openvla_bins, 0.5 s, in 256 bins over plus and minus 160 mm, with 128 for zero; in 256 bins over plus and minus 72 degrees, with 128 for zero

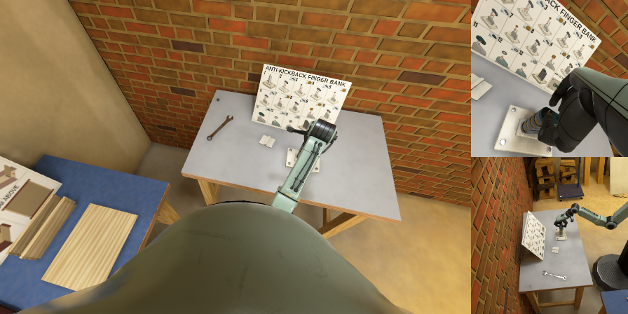R 317 -60 895, 1 52 85, 49 -75 45, 10, tips 22 35 129, 23 77 130, 8 53 88, -13 49 78. Base. Camera 1709, 0 -53 -85

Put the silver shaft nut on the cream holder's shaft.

100 96 100 128 123 120 27 128 127 128 128 129 129 128 128 129 128 128 129 128 128 128
